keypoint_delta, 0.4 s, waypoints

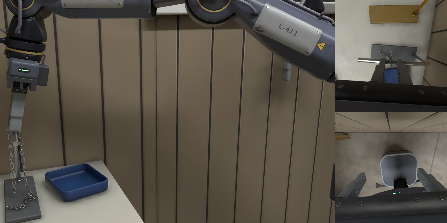R 351 167 991, 0 100 0, 88 0 47, 110. L -279 206 681, -19 98 -8, -38 0 92, 24. Camera 368, 0 26 97, 100 0 0

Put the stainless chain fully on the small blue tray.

R500500500500500500500500500 L499500500510501477492501521
